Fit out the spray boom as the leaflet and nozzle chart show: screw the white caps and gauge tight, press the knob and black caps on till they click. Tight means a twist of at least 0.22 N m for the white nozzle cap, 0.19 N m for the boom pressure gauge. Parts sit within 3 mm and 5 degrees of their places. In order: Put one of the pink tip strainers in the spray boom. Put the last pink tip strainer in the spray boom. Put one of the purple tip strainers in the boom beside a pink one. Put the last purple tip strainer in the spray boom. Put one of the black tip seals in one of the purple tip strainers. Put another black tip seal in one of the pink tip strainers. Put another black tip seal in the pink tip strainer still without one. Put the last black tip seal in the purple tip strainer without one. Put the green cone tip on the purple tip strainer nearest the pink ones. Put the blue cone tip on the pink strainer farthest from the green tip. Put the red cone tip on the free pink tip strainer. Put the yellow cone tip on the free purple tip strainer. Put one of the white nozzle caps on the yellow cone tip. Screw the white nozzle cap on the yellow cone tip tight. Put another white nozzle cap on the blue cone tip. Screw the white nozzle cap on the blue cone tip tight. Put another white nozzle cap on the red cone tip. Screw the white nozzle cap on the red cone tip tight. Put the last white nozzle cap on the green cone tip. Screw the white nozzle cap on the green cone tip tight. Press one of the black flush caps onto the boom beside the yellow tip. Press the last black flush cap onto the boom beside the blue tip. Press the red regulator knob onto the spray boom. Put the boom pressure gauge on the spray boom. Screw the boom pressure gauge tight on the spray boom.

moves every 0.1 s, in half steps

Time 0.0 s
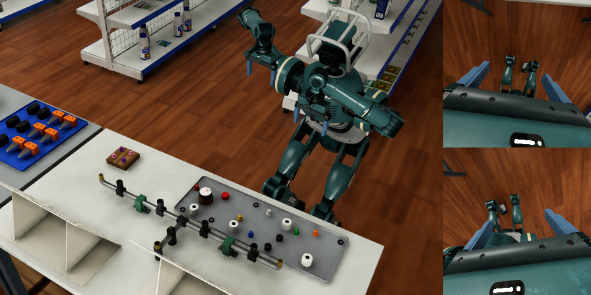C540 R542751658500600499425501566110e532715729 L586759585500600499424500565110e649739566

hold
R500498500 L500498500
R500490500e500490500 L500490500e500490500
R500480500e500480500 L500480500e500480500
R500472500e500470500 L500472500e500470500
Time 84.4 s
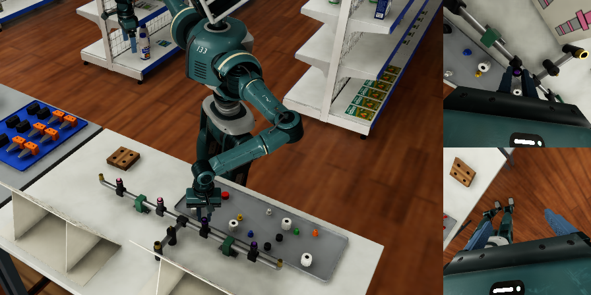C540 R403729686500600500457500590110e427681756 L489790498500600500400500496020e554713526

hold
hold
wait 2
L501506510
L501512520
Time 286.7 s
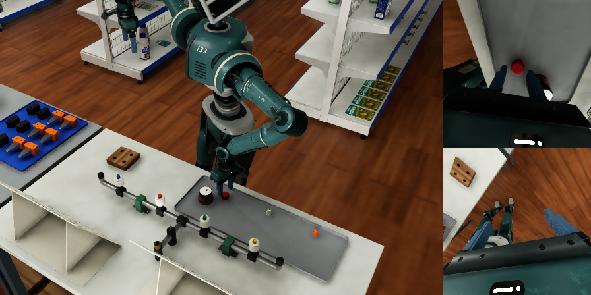C540 R403729686500600500457500590110e427681757 L506814553500600500426500432042e555709527

L499532498
L500526500
L500516500
L500508500
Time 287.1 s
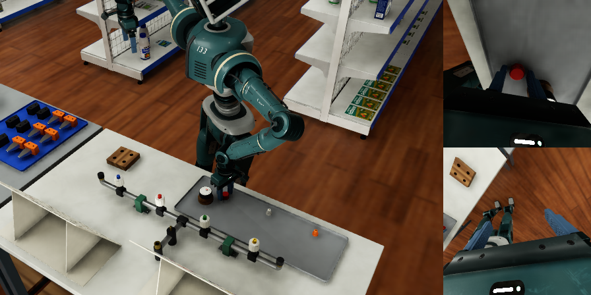C540 R403729686500600500457500590110e427681757 L506820553500600500426500432042e553712526

hold
hold
L500500500500500500479
hold
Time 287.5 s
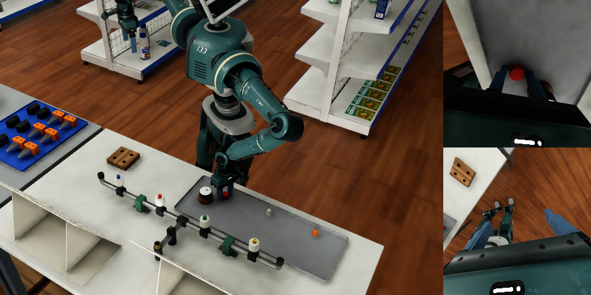C540 R403729686500600500457500590110e427681757 L506820553500600500426500432037e552713526

hold
hold
hold
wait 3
L500488500
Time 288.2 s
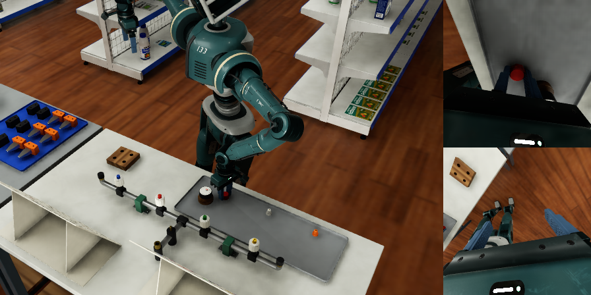C540 R403729686500600500457500590110e427681757 L506820553500600500426500432030e552713526

L499474498
L494452491
L485434481e532460518
L472428464e530468521
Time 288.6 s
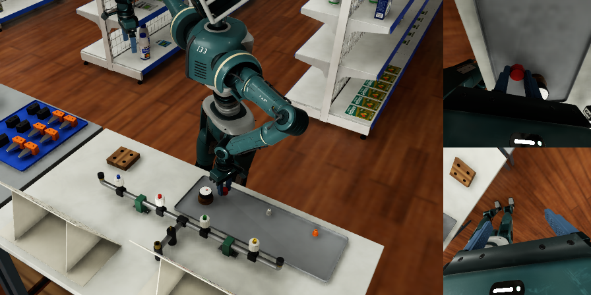C540 R403729686500600500457500590110e427681756 L505810551500600500426500432030e557706528

L459432447e521480515
L449444433500500500500e507496504
L443454426
L440464423
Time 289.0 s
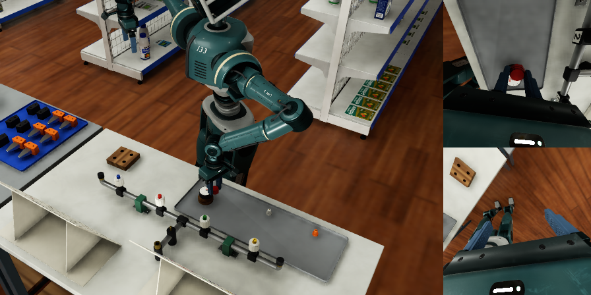C540 R403729686500600500457500590110e427681757 L495798538500600500426500432030e559705530

L438474421
L437480419
L437486417498500501500
L437492417
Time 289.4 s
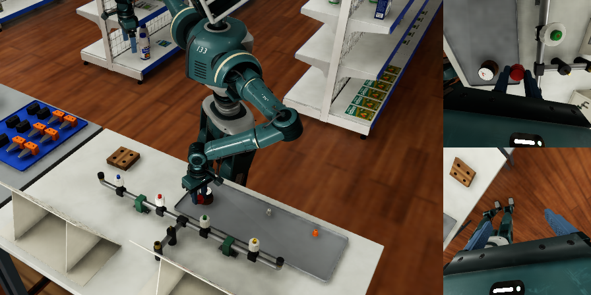C540 R403729686500600500457500590110e427681757 L482793520500600501426501432030e551711525

L437496419
L437502419
L438506421
L447510433
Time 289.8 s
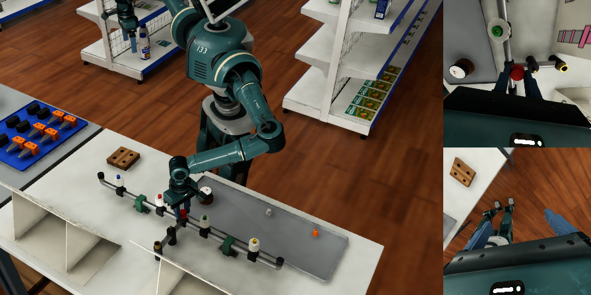C540 R403729686500600500457500590110e427681757 L468793503500600501426501432030e538720521

L462514450
L477514469
L490512484
L496508493
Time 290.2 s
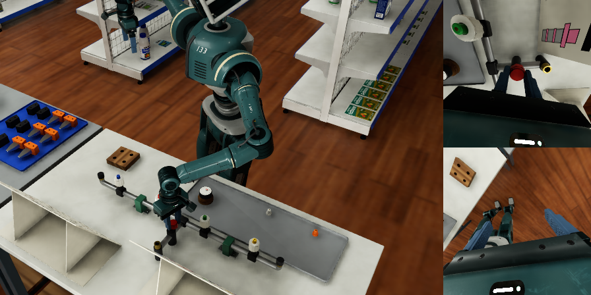C540 R403729686500600500457500590110e427681757 L463795495500600500426500432030e531723520

hold
hold
hold
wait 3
L494504508
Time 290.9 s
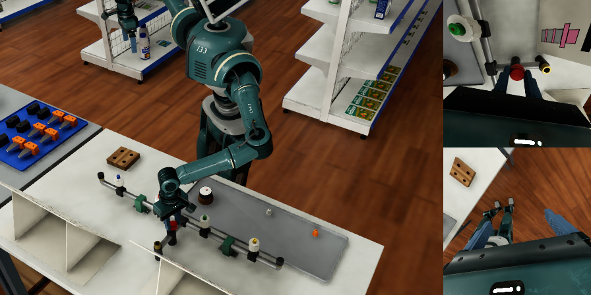C540 R403729686500600500457500590110e427681757 L462796495500600500426500432030e531724520

L490510515
L488518518
L491522513
L496522507
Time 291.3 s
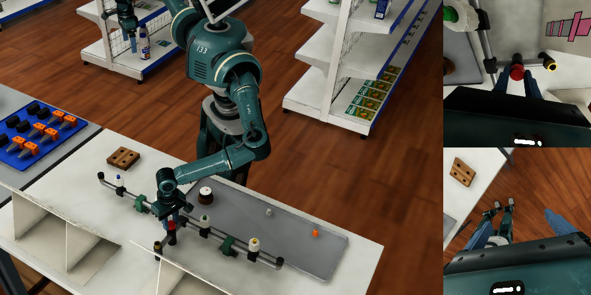C540 R403729686500600500457500590110e427681757 L460799498500600500426500432030e529725520

L499522502
L500522500
L502518499
L502514499
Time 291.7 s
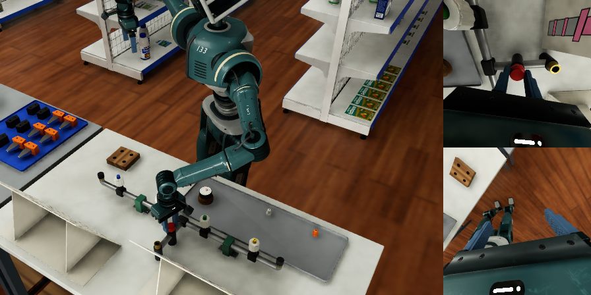C540 R403729686500600500457500590110e427681757 L460802498500600500426500432030e528727520

L502512499
L502506499
L502502499
L502500499
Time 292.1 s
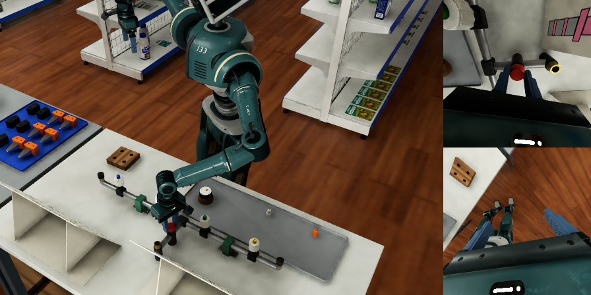C540 R403729686500600500457500590110e427681757 L460802498500600500426500432030e528726520

hold
hold
L502500499500500500515
L502500499500500500512
hold
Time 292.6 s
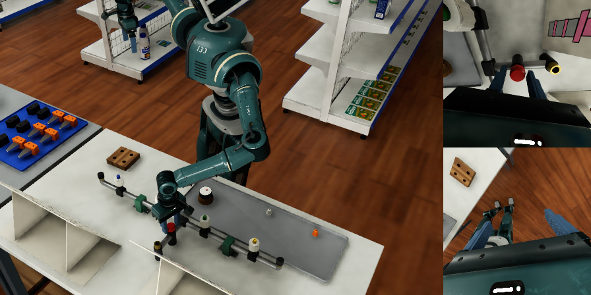C540 R403729686500600500457500590110e427681757 L460802498500600500426500432042e529726520

hold
L498492501
L498478501
L504466507500498500500
L511460518500494500500
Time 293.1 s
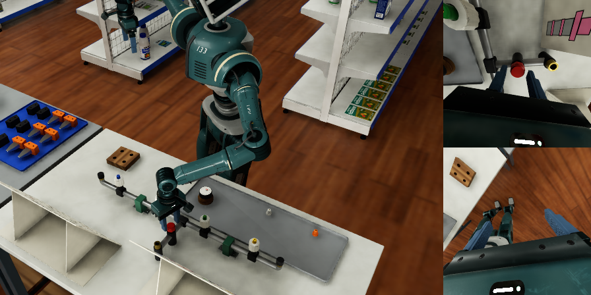C540 R403729686500600500457500590110e427681757 L460799499500600500426500432042e530725520

L523466539500490500520
L536478567500488500500
L548494587500486500500
L552504596502486499500
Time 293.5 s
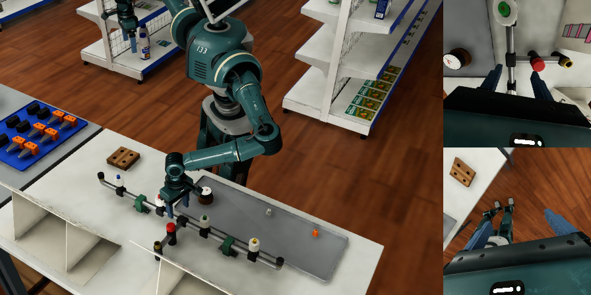C540 R403729686500600500457500590110e427681757 L467793512500600499433499426062e539719521

L555512597502486499500
L554518595502486499500
L554524595502486499500
L552528596502488499500
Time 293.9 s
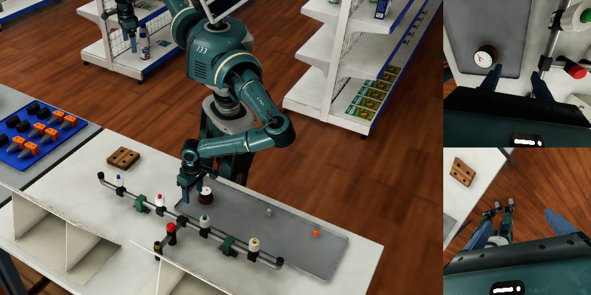C540 R403729686500600500457500590110e427681757 L479797532500600500441499419062e548714524

L548532587502488499500
L537532571502486499500
L525526547500488500500
L515520527500492500500
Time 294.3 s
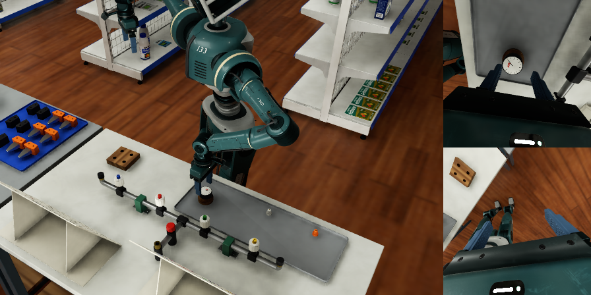C540 R403729686500600500457500590110e427681757 L487803548500600500449499414062e549714524

L507514513502494499500
hold
hold
hold
hold
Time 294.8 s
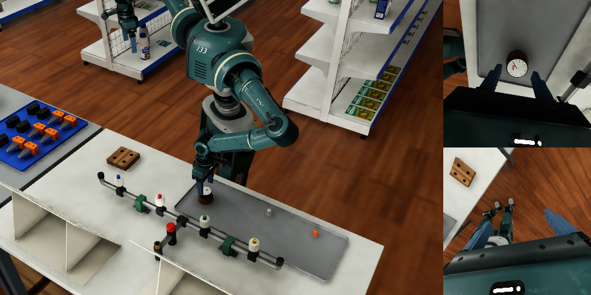C540 R403729686500600500457500590110e427681757 L488805549500600500451500413062e549715524

hold
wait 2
L500508500
L500516500
L500522500
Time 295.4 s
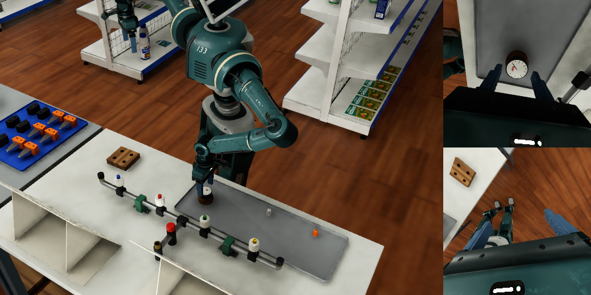C540 R403729686500600500457500590110e427681757 L488807549500600500451500413062e548716524

L500526500
L500524500
L500516500
hold
